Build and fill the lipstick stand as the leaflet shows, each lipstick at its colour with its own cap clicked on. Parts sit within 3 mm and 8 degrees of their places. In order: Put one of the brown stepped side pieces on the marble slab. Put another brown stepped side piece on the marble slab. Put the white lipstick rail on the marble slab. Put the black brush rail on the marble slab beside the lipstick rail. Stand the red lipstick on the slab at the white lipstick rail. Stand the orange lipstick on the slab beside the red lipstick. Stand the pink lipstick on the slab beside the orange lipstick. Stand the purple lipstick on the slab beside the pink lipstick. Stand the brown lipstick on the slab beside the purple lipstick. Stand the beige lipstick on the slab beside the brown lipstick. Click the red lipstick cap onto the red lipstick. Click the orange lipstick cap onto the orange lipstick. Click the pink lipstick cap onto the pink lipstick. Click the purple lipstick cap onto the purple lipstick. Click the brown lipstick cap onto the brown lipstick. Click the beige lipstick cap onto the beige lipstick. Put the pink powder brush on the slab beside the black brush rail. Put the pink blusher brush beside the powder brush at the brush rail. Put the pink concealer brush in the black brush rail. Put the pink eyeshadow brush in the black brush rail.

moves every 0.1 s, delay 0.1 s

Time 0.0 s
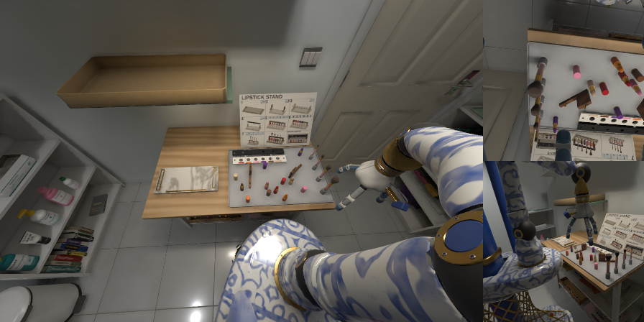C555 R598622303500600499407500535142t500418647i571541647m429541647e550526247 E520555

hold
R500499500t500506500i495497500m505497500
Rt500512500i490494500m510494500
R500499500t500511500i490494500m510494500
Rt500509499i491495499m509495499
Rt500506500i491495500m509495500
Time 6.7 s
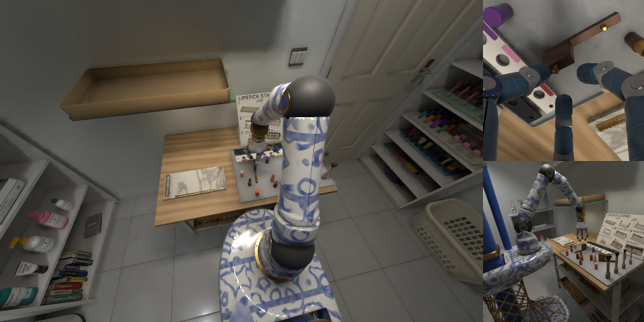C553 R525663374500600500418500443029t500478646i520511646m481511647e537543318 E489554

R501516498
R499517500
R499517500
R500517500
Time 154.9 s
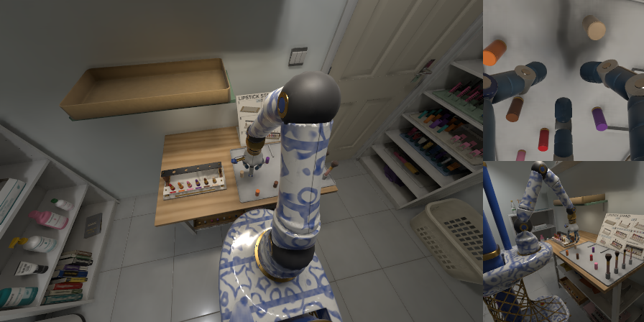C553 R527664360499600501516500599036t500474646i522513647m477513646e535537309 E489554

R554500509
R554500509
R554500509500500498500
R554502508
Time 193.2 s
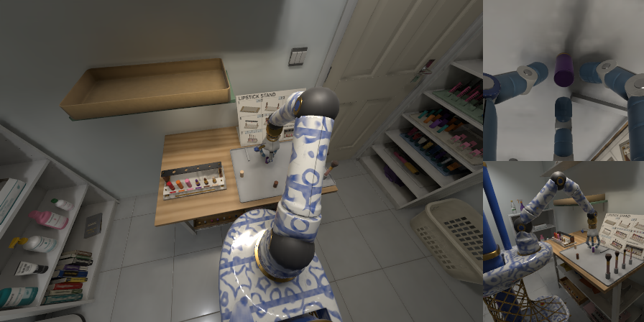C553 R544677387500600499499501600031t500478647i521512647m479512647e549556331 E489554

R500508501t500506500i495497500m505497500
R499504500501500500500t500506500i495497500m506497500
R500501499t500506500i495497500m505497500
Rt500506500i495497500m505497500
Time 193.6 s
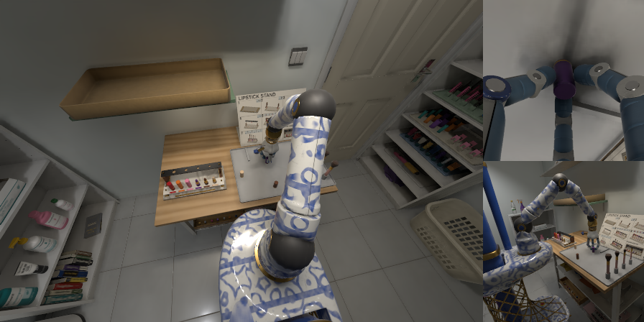C553 R544679387500600500499500600019t500485647i516509647m484509647e549557332 E489554

R500499500t500501499i498499499m502498499
Rt500508496i489494494m511493494
Rt500515491i481489487m520488487
R500500500t500520489i476486484m525486483
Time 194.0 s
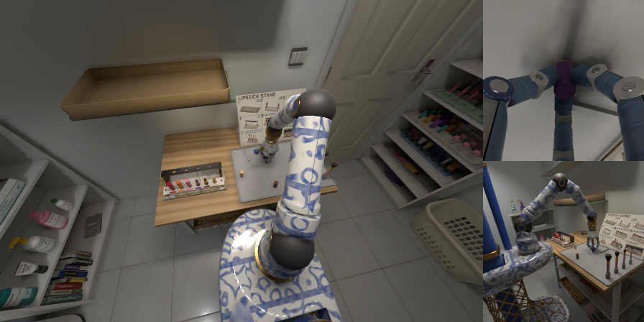C553 R544679387500600500499500600015t500486647i514508646m486508647e549557332 E489554

hold
R500499500
R500491500
R498481499
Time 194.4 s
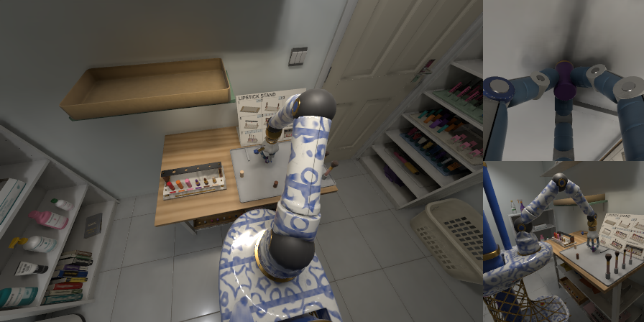C554 R544678387500600500499500600014t500487646i514508646m486508646e549556331 E489554

R492470496
R484463493
R472464487
R461470482
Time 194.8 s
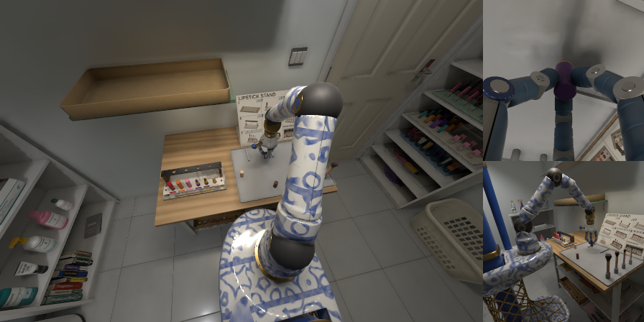C553 R536664384500600500499500600014t500487646i514508646m486508646e544547323 E489554

R455478480
R452485479
R450491479e483492489
R449495478
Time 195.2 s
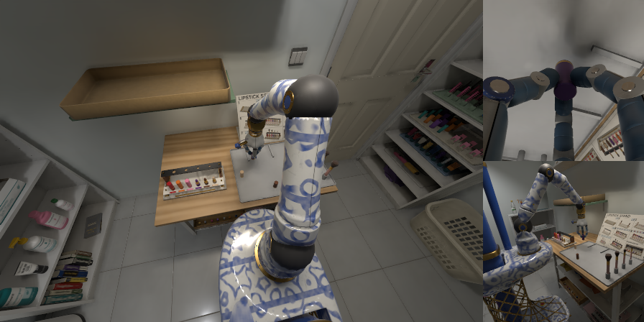C553 R516656376501600500499500600014t500487646i514508646m486508646e536541316 E489554

R449498478
R449500478
R449500477
R450499477
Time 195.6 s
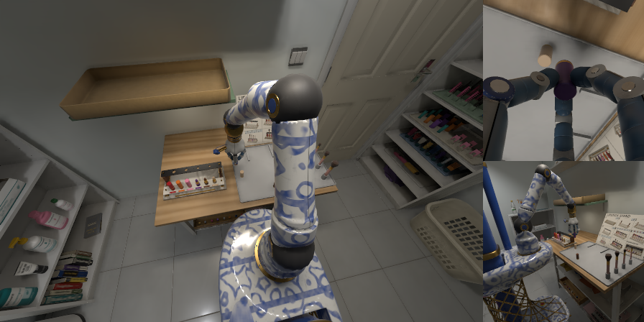C553 R494656366501600500499500600014t500487646i514508646m486508646e526540313 E489554

R449500477500500501500
R449500478
R449500478
R451500478
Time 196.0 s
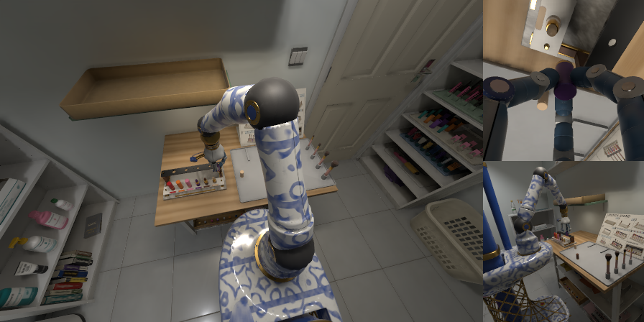C553 R469656356501600501499499600014t500487646i514508646m486508646e516542312 E489554

R454500479
R459500481
R468503486
R479505491
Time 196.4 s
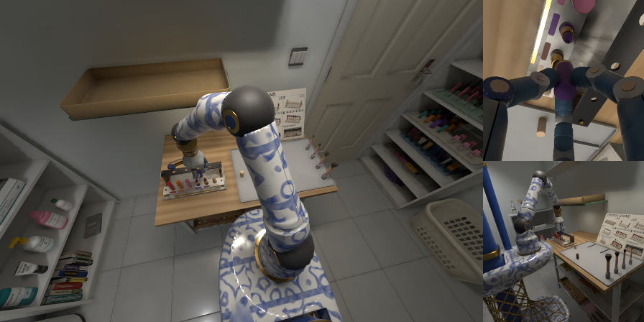C553 R454657349501600501499499600014t500487646i514508646m486508646e507545311 E489554

R489505495
R497503498
hold
hold
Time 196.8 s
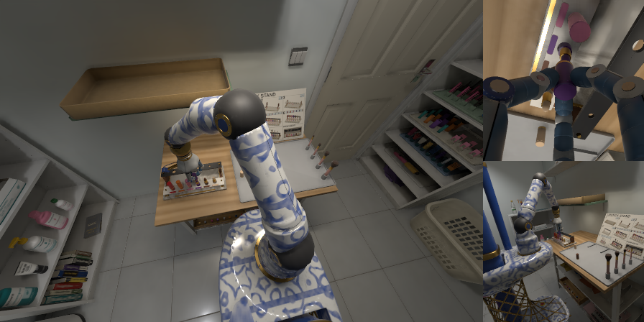C553 R451658348501600501499499600014t500487646i514508646m486508646e505546311 E489554

R500500500
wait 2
R499502500501500500500
R498503500
R499504500501500500500
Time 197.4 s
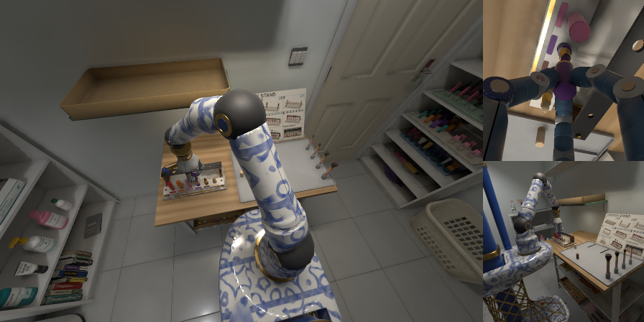C553 R451659348501600502499498600014t500487646i514508646m486508646e504546312 E489554

R500505500
R500505500
R500505500
R500505500
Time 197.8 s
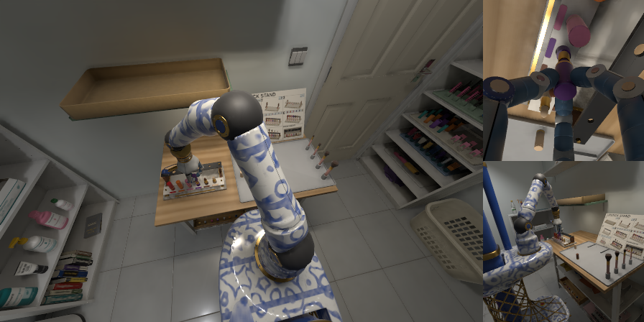C553 R451661348501600502499498600014t500487646i514508646m486508646e503547312 E489554

R500505500
R500505500i478487486m523485484
R501505500
R501505500
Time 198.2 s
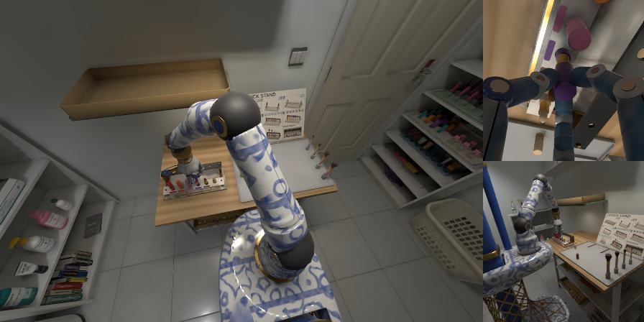C553 R451663348501600502499498600014t500487646i514508646m486508646e502548313 E489554

R500505500
R500505500
R500505500
R500505500
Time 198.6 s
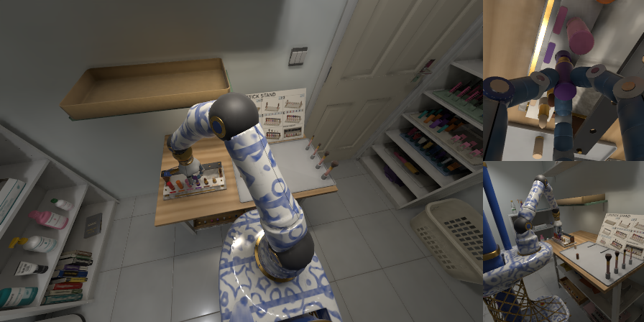C553 R451666348501600502499498600014t500487646i514508646m486508646e502549314 E489554

R500505500
R500506500
R500506499
R500505500
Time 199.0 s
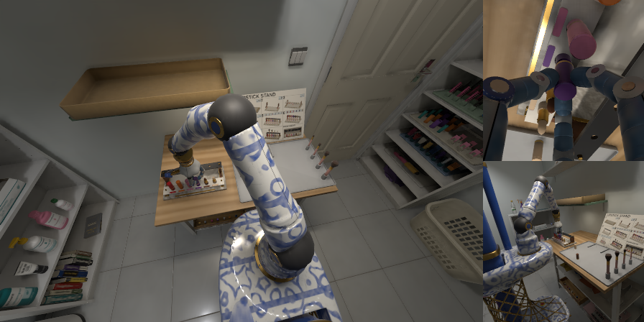C553 R451668348501600502499498600014t500487646i514508646m486508646e500550314 E489554

R500504500
R500506500
R500508500
R500509500e499505506
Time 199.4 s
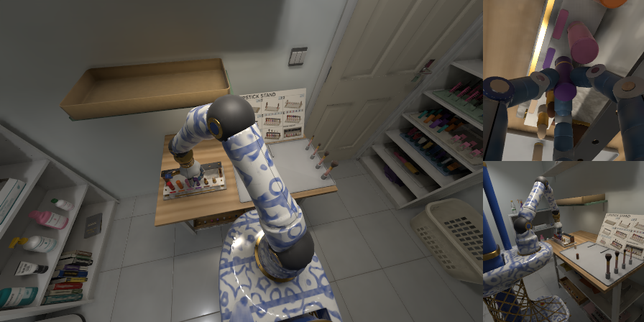C553 R451669348500600502499498600014t500487646i514508646m486508646e500551315 E489554

R500500500
Ri477487485m523487485
hold
R500501500
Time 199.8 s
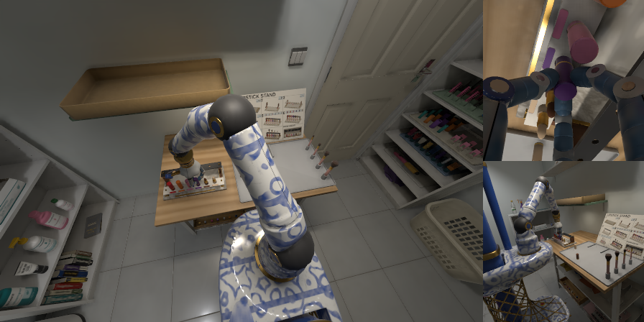C553 R451669348501600502499498600014t500487646i514508646m486508646e501550315 E489554

hold
hold
R500500500
hold
hold
hold
R500500500
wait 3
Rt500514492i482490489m518489489
Rt500505498i494496497m506496497
Rt500499500i501500500m499500500
Rt500499500i501501500m499501500
Rt500498500i501501500m499501500
Rt500498500i501501500m499501500
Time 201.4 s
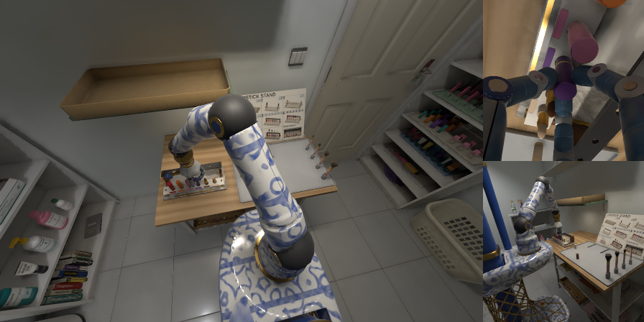C553 R451669348501600502499498600020t500484647i516509646m484510646e501550315 E489554

Rt500496500i503502500m497502500
hold
Rt500497500i502501500m498501500
Rt500498500
R500498500t500497500i502501500m499500500
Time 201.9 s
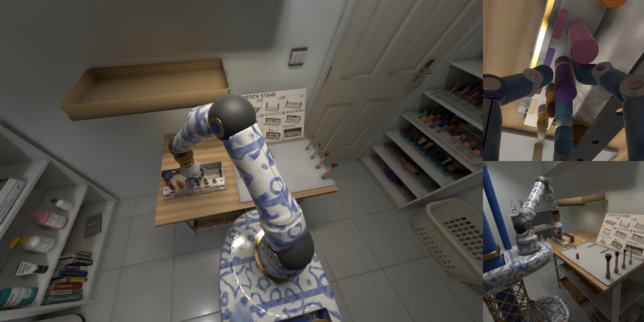C553 R451669348501600502499498600026t500480647i518511646m482511647e501550315 E489554

R500492500t500497500m498501500
R503486500t500497500i502501500
R515481500t500496500i503502500m497502500
R529480500m497501500
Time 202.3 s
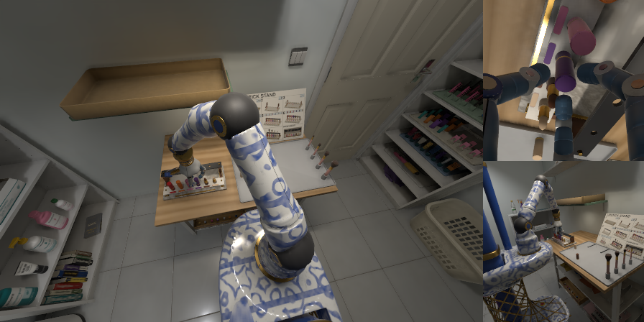C553 R454664348501600502499498600031t500476647i520512646m480512647e504547313 E489554

R542487501i502501500
R551495501
R555499501
R555500501
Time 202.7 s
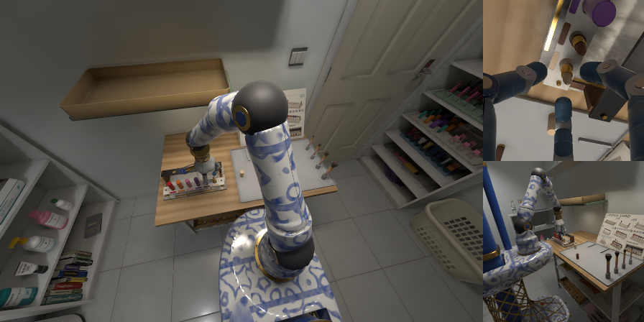C553 R474660348500600502499498600036t500474647i522513646m477513647e516539308 E489554

R555500501499500499500
R555500501
R555500501
R555500501
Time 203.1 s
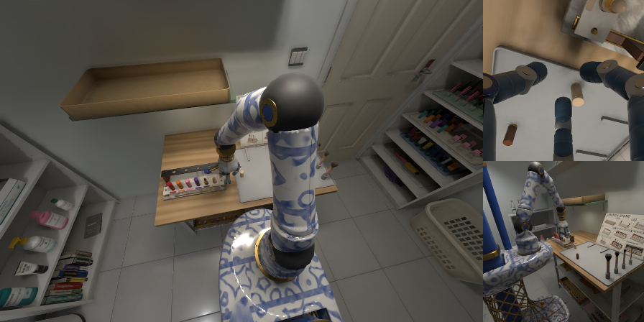C553 R498660348500600502499498600036t500474647i522513646m477513647e527535304 E489554

R555500501499500499500
R555500501
R555500502
R556501501
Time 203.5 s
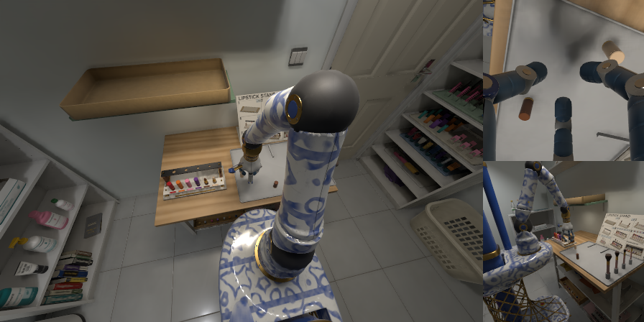C553 R524661348500600501499499600036t500474647i522513646m477513647e536533300 E489554

R555504501
R553508501
R546516501499500499500
R537523500
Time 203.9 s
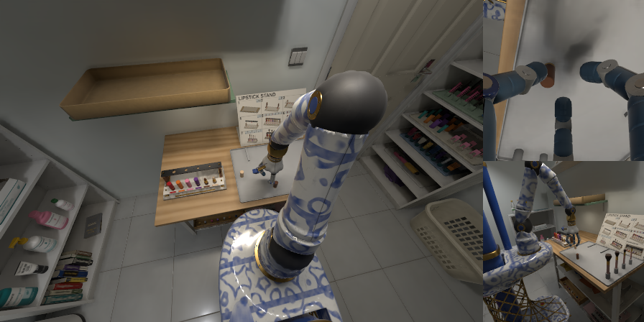C553 R543664348499600500499500600036t500474647i522513646m477513647e545534303 E489554

R524524501
R511521500
R504514500
R501507500
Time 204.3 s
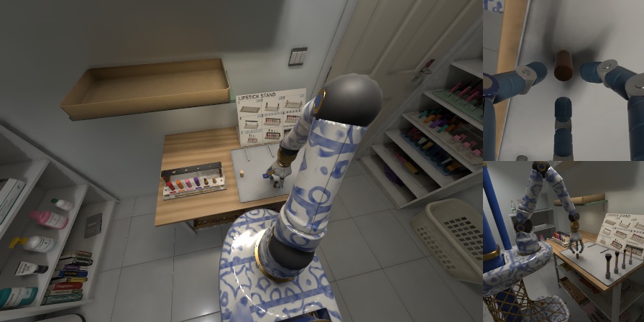C553 R550673348500600499499501600036t500474647i522513646m477513647e549539310 E489554

R500502500
hold
hold
R500507500t500503500i498499500m502499500
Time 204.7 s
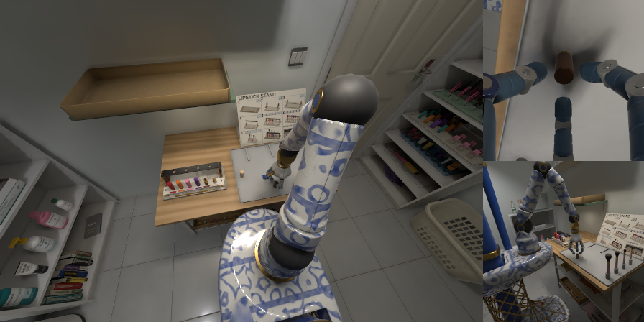C553 R550674348500600500499500600036t500474647i522513646m477513647e549539310 E489554

R499514500t500505500i496498500m504498500
R499514501t500505500m504498500
R500508500t500505500i496498500m504498500
R500503500t500505500i496497500m504498500
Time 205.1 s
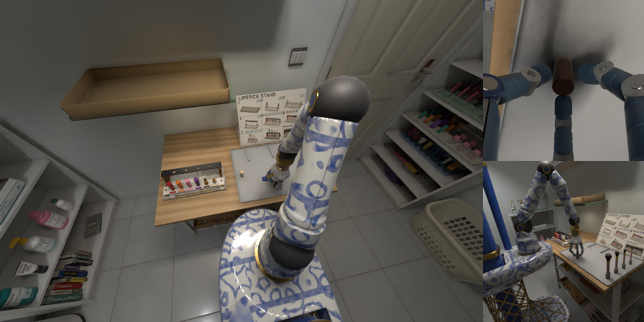C553 R550679348500600499499501600027t500480647i519511647m481511647e549542315 E489554

R500501500t500505500i496497500m504498500
Rt500505500i496497500m504498500
Rt500505500i496498500m504497500
Rt500501499i499500499m501499499
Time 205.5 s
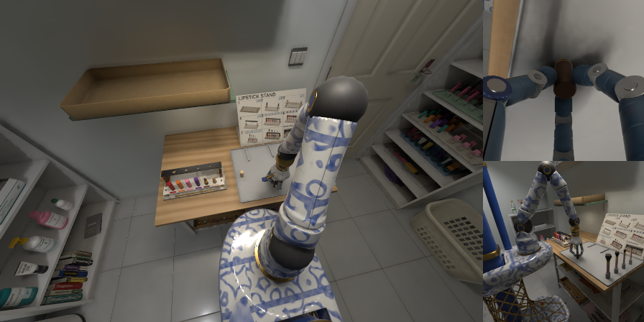C553 R550679348500600500499500600018t500485647i515509647m484509647e549542315 E489554

Rt500507496i490494495m510494495
Rt500514492i482489488m519490488
Rt500519489i476486484m524487484
R500498500t500518490i478487485
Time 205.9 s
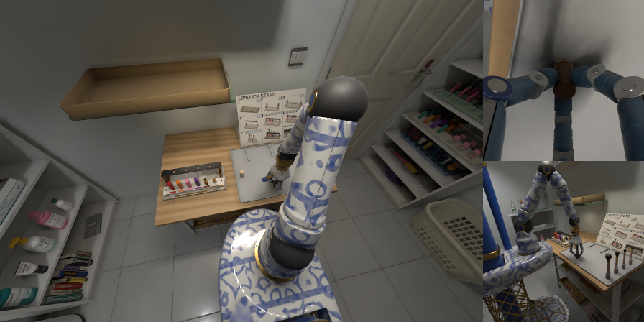C553 R550679348500600500499500600014t500486646i513508646m486508646e549542315 E489554

R500491500e503495491
R498482500
R491470500
R482463500
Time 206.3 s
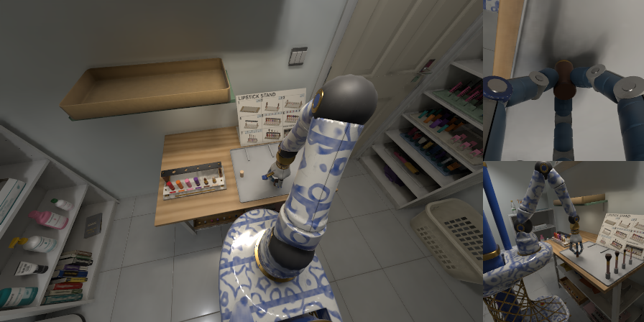C553 R548671348500600500499500600014t500486646i513508646m486508646e548538308 E489554

R469464500
R457470500
R449478501
R446485500
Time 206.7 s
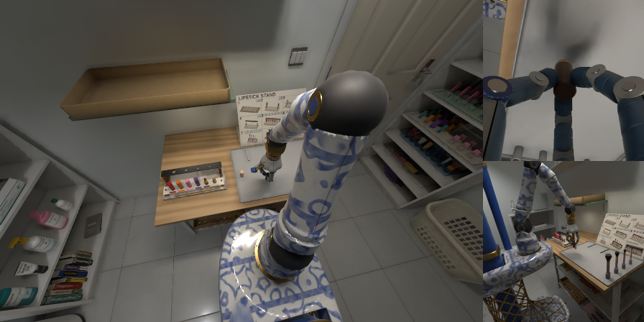C553 R532658349501600500499500600014t500486646i513508646m486508646e540532298 E489554

R445492500
R444496501
R443498501
R444499500
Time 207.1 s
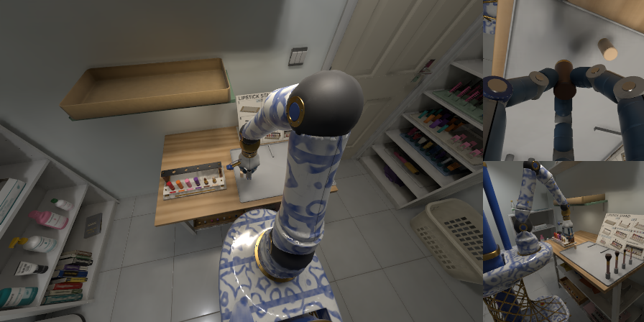C553 R508656349501600500499500600014t500486646i513508646m486508646e532533300 E489554

R445500500
R445500500
R444500500
R445500500
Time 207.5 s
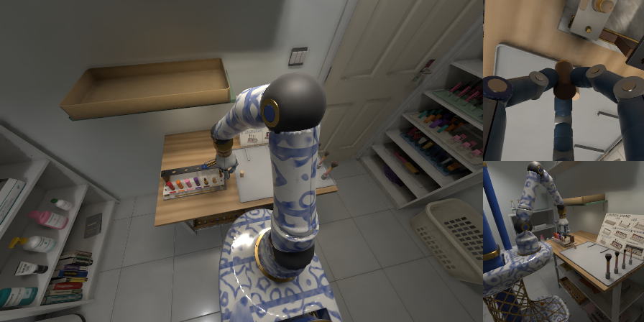C553 R484656349502600500499500600014t500486646i513508646m486508646e522537306 E489554

R448500500
R454500500e481511512
R466503500
R477506500
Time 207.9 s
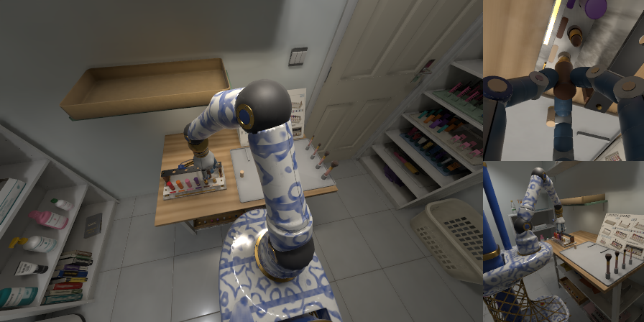C553 R465657350502600500499500600014t500486646i513508646m486508646e513542311 E489554

R488505500
R496503500
hold
R501500500500500501500
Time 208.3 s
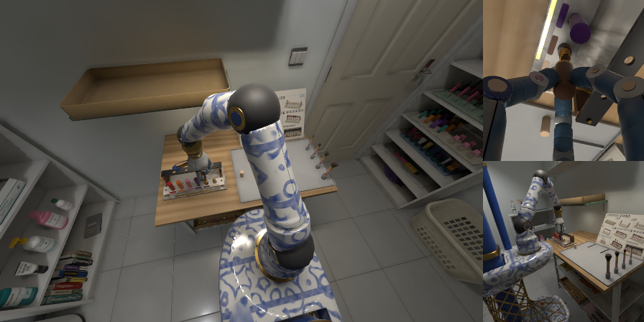C553 R461658350501600500499500600014t500486646i513508646m486508646e511543312 E489554

hold
hold
R500500500i479486486
R499502500502500500500
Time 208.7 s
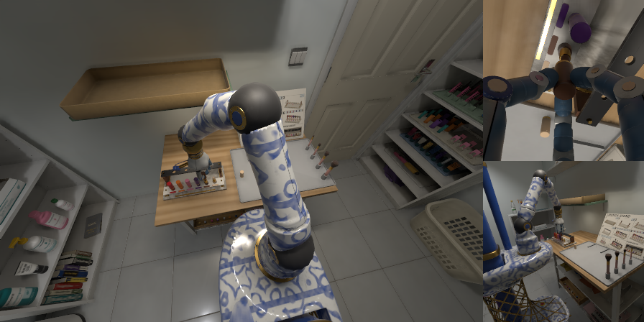C553 R462658350500600500499500600014t500486646i514508646m486508646e511543312 E489554

R499503500503500500500
R499504499
R500505499
R500505500
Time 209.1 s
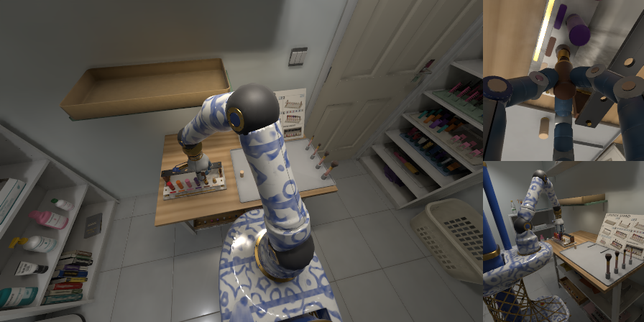C553 R461660350501600503499497600014t500486646i514507646m486508646e510544312 E489554

R500505500
R500505500
R500505500
R500505500
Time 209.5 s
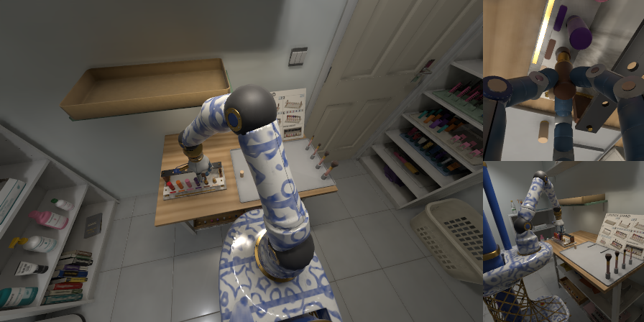C553 R461662350501600503499497600014t500486646i514507646m486508646e509545313 E489554

R500505500
R500505500
R501505500
R501505500
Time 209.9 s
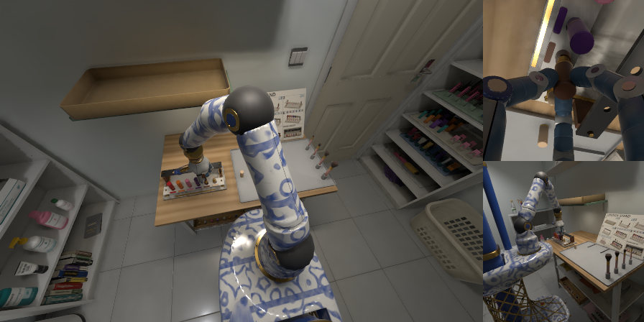C553 R461665350501600503499497600014t500486646i514507646m486508645e509545314 E489554

R500505500
R500505500
R500505500
R500505500
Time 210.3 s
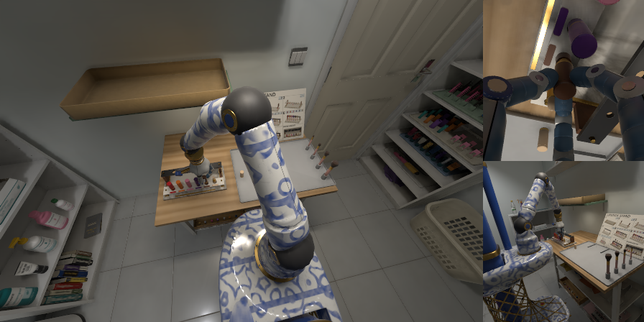C553 R461667350501600503499497600014t500486646i514507646m486508645e508547315 E489554

R500504500
R500505500
R500505500
R500505500
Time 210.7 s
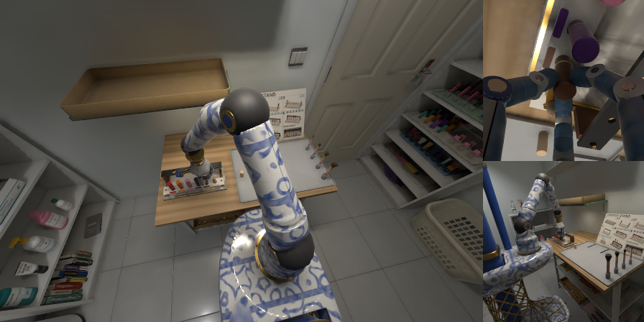C553 R461669350500600503499497600014t500486646i514507646m486508645e507547316 E489554

R500507500
R500508500m521488487
R500500500
Ri478488486m522487486
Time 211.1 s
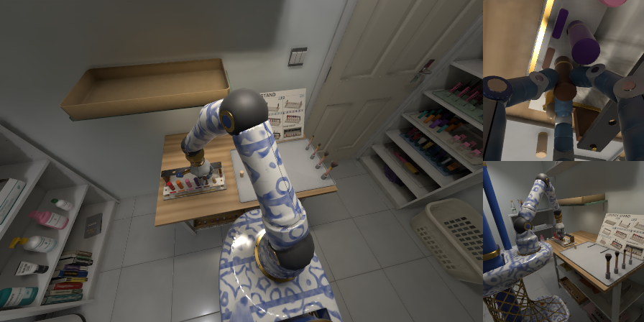C553 R461669350500600503499497600014t500486645i514507646m486508645e507547316 E489554

hold
hold
hold
hold
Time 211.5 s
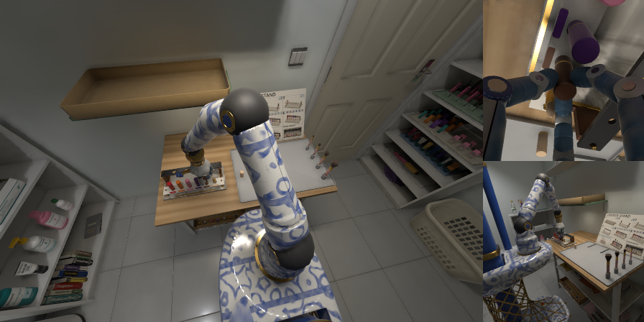C553 R461669350501600503499497600014t500486645i513508646m486508645e507547316 E489554

R500500500
hold
hold
hold
R500500500
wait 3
Rt500516491i479487486m522488486
Rt500508496i490493494m511494494
Rt500499500i500500501m500500501
Ri501501500m499500500
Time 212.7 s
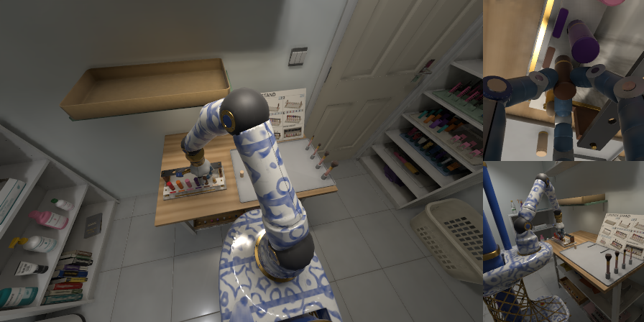C553 R461669350500600503499497600017t500485646i514508646m485508646e507547315 E489554

Rt500499500i501501500m499501500
Rt500498499i501501499m499501499
Rt500498500i502501500m498501500
Rt500498500i502501500m498501500
Rt500499500i501500500m499500500
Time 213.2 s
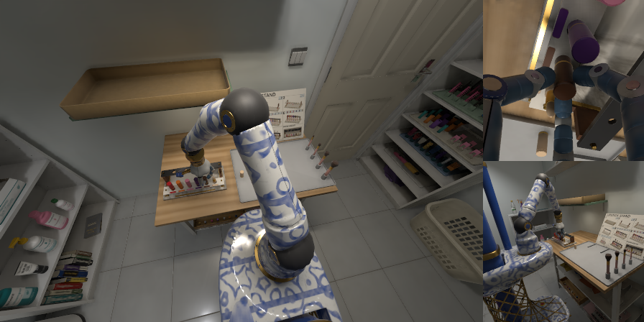C553 R461669350501600503499497600022t500482646i516510646m483510646e507547315 E489554

R500495500t500496500i503501500m498501500
R500489500t500497501i501501501m500501501
R508483502t500493501i505503501m495503501
R519479506
